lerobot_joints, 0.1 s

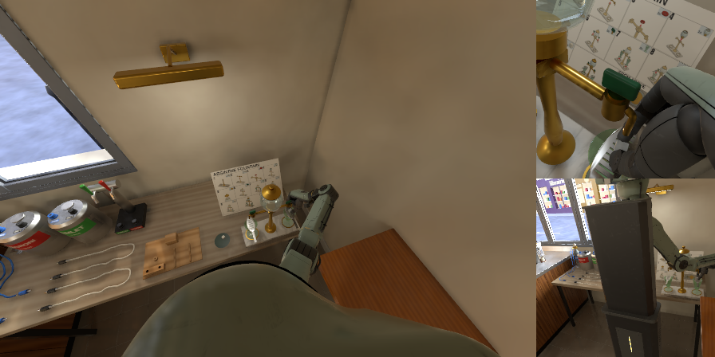R joints 48 29 58 40 -85 -57, 548 -303 172, -11 33 -94, 97 23 -4, 2, tips 20 41 148, 21 72 150, 8 52 79, -13 50 71. Torso joints 826. Base. Head -18 50. Camera 104 -25 1042, 61 -20 -77, -31 -95 0
{"j1.pos": 48.2, "j2.pos": 28.9, "j3.pos": 57.6, "j4.pos": 39.5, "j5.pos": -85.5, "j6.pos": -56.9, "grip.pos": 2, "thumb_x.pos": 19.5, "thumb_y.pos": 41.2, "thumb_z.pos": 148.2, "index_x.pos": 21.3, "index_y.pos": 72.2, "index_z.pos": 149.7, "middle_x.pos": 8.5, "middle_y.pos": 52.5, "middle_z.pos": 79.0, "ring_x.pos": -13.3, "ring_y.pos": 49.6, "ring_z.pos": 70.9, "t1.pos": 826.4, "forward.pos": 0.0, "left.pos": 0.0, "turn_left.pos": 0.0, "pan.pos": -18.1, "tilt.pos": 50.0}

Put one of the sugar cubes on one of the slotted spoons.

{"j1.pos": 48.5, "j2.pos": 26.2, "j3.pos": 62.1, "j4.pos": 39.5, "j5.pos": -83.6, "j6.pos": -52.4, "grip.pos": 0, "thumb_x.pos": 20.3, "thumb_y.pos": 46.3, "thumb_z.pos": 146.8, "index_x.pos": 22.0, "index_y.pos": 67.2, "index_z.pos": 148.3, "middle_x.pos": 8.4, "middle_y.pos": 53.5, "middle_z.pos": 78.0, "ring_x.pos": -13.3, "ring_y.pos": 50.1, "ring_z.pos": 69.6, "t1.pos": 826.3, "forward.pos": -0.1, "left.pos": 0.0, "turn_left.pos": 0.0, "pan.pos": -18.1, "tilt.pos": 50.1}
